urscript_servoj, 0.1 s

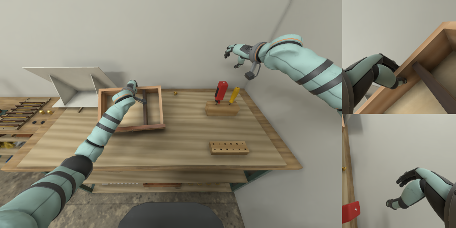R joints 66 70 -41 97 68 -48 20, 647 -269 369, 65 -9 -75, 65 58 49, 48, tips 13 9 105, 18 69 105, 4 69 105. L joints 42 22 -18 87 5 -60 59, 686 199 191, 63 6 -78, -77 -7 -63, 8, tips 12 -30 104, 17 -51 105, 2 -51 106. Torso joints 296. Base. Head 0 42. Camera 117 -1 586, 69 0 -72, 0 -100 0
servoj([1.1560, 1.2167, -0.7104, 1.6853, 1.1854, -0.8420, 0.3424]) # right
rq_move(105) # right
set_thumb([0.013, 0.009, 0.105]) # right
set_index([0.018, 0.069, 0.105]) # right
set_middle([0.004, 0.069, 0.105]) # right
servoj([0.7364, 0.3891, -0.3105, 1.5237, 0.0862, -1.0529, 1.0239]) # left
rq_move(229) # left
set_thumb([0.012, -0.030, 0.104]) # left
set_index([0.017, -0.051, 0.105]) # left
set_middle([0.002, -0.051, 0.106]) # left
set_torso([0.296])
set_base([0.000, 0.000, 0.0000])
set_head([-0.0014, 0.7325])

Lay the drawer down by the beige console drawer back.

servoj([1.1245, 1.2568, -0.7083, 1.7037, 1.2395, -0.7006, 0.1217]) # right
rq_move(103) # right
set_middle([0.004, 0.070, 0.105]) # right
servoj([0.8335, 0.3770, -0.3050, 1.3431, 0.2251, -1.0846, 0.9680]) # left
rq_move(255) # left
set_thumb([0.018, -0.065, 0.084]) # left
set_index([0.016, -0.026, 0.093]) # left
set_middle([0.004, -0.036, 0.098]) # left
